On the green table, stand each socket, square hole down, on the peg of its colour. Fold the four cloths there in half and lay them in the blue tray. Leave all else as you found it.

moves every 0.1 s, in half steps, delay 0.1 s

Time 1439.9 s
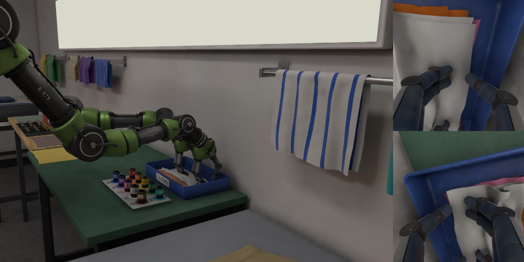C512 R510613568514599507412515456020t500481645i512518647m488518647e420561501 L491614596513599509583485554020t500519645i512482647m488482646e384551569

hold
Lm500501500
Lm500501501
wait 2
R500496500 L498496500
R500492500 L498490500
R498484500 L498480500
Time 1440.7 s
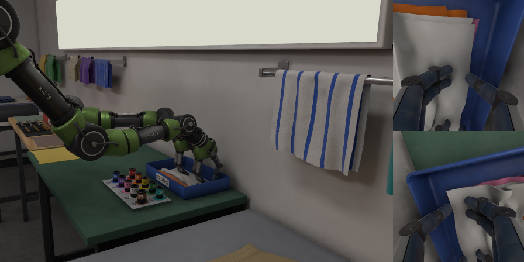C512 R511613569514599507412515456020t500481645i512518646m488518647e420561502 L492614597513599509583485554020t500519645i512482647m488482647e385550569

R496476501 L496472501498500500500
R493470498499500502500 L490464502497502503500m500500499
R491466496 L482462502497500505500
R486466493497500505500 L475466506497500505500
R481472488498500507500 L467472508495500505500
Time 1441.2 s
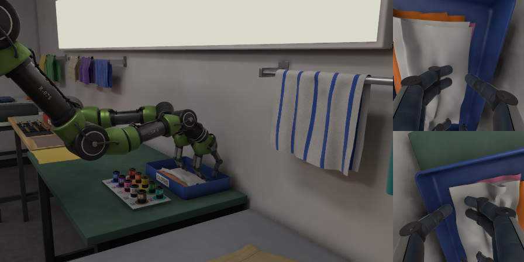C512 R510608569513599506411514456020t500481645i512518646m488518647e421561502 L490608597511599507583486554020t500519645i512482647m488483647e384551570

R476476487496500507500 L461478509496500507500
R474478486496500507500 L461480509496500507500
R472478484496500507500 L461480509496500507500
R472480484496500509500 L459482510496500507500
R473480484496500509500 L459480510496500507500
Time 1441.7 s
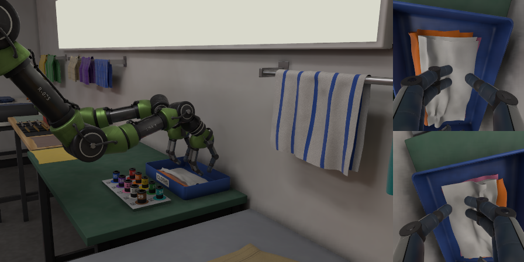C512 R505603566508600504411509455020t500481645i512518646m488518647e419562501 L483603599507600504584492554020t500519645i512482647m488482646e379555571

R474480486496500507500 L461482509496500507500
R476482485496500507500 L465482508496500507500
R478484487 L469484507
R483488490497500505500 L475488506497500505500
R488492493 L482492504
